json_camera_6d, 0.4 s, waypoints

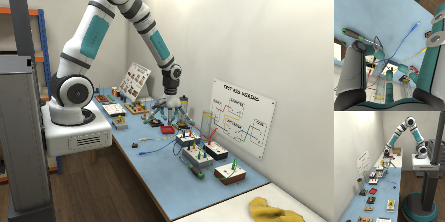R 11 56 1129, -4 92 39, -2 -39 92, 43, tips 0 -30 132, 113 -36 129, 17 24 132, -17 24 132, -112 -36 130. Base. Camera 665, 7 -93 -36
{"arm": {"position": [0.011, 0.056, 1.129], "rotation": [-0.999, -0.029, -0.033, -0.019, -0.388, 0.921], "gripper": 0.043, "thumb": [0.000, -0.030, 0.132], "index": [0.113, -0.036, 0.129], "middle": [0.017, 0.024, 0.132], "ring": [-0.017, 0.024, 0.132], "little": [-0.112, -0.036, 0.130]}, "base": [0.000, 0.000, 0.000]}

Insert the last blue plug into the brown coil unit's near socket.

{"arm": {"position": [-0.023, 0.049, 1.140], "rotation": [-0.788, 0.224, -0.573, -0.615, -0.327, 0.717], "gripper": 0.044, "thumb": [0.000, -0.030, 0.132], "index": [0.113, -0.036, 0.129], "middle": [0.017, 0.024, 0.133], "ring": [-0.017, 0.024, 0.133], "little": [-0.113, -0.037, 0.130]}, "base": [0.000, 0.000, 0.000]}
